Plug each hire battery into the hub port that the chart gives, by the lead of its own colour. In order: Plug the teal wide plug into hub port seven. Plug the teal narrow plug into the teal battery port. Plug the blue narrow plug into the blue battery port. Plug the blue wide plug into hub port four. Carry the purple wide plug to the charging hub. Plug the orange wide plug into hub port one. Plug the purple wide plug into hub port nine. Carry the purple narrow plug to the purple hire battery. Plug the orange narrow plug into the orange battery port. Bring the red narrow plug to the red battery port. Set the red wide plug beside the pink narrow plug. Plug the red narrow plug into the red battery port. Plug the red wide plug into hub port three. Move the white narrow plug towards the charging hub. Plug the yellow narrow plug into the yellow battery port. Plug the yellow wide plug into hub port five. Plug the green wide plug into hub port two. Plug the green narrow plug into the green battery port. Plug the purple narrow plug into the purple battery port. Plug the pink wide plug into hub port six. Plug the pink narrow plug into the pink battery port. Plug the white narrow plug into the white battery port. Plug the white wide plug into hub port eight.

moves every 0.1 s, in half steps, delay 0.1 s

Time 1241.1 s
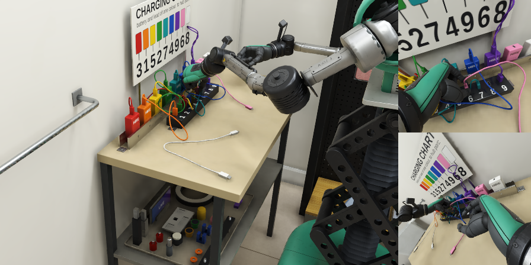C530 R550662655461521411408500540014t515526624i515567625m507543574r490540566l479539559e667647652 L505673623509591541594507466002t515466624i516442626m506455562r490457556l478458551e561625518

L500516496
hold
L501516497
hold
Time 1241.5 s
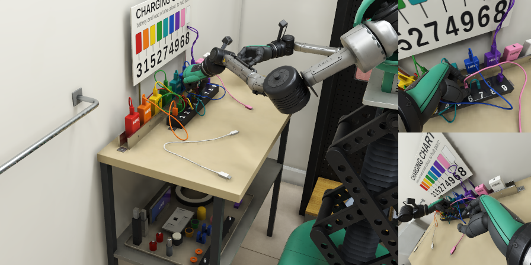C530 R550662655461521411408500540014t515526624i515567625m507543574r490540566l479539559e667647652 L505674623509591541594507466002t516465624i516441626m506455562r490457556l478458551e561626518

hold
hold
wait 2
L499520498t505462480i508538477
L498522496t505461480i508539477
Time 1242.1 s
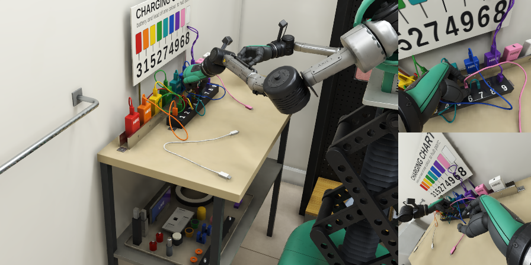C530 R550662654461521411408500540014t515526624i515567625m507543574r490540566l479539559e667647652 L505674623508591541594507466002t516465624i516441626m506455562r490457556l478458551e561626518

L499524498
L499524498t504461479
L500524496
L499526494
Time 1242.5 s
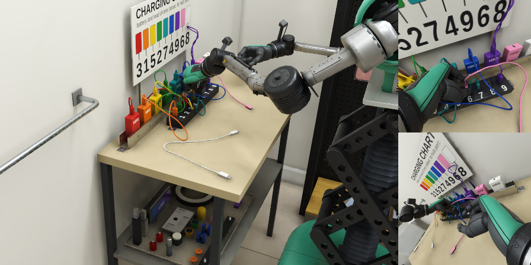C530 R550661654461521411408500540014t515526624i515567625m507543574r490540566l479539559e667647652 L505674623508591542594507466002t516465624i516441626m506455562r490457556l478458551e561626518

hold
L498526496
hold
hold
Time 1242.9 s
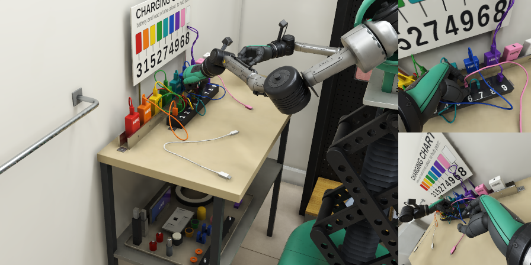C530 R550661654461521411408500540014t515526624i515567625m507543574r490540566l479539559e667647652 L505674623508591542594507465001t517464624i516440626m506455562r490457556l478458551e561626518

hold
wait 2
L499526494
L500526491
L501526493
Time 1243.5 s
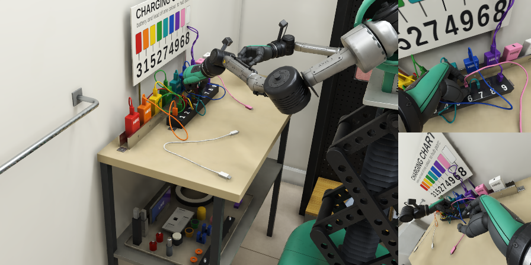C530 R550661654461521411408500540014t515526624i515567625m507543574r490540566l479539559e667647652 L505674623508591542594507465001t517464623i516440626m506455562r490457556l478458551e561626518

hold
L502524495
L503524492
hold
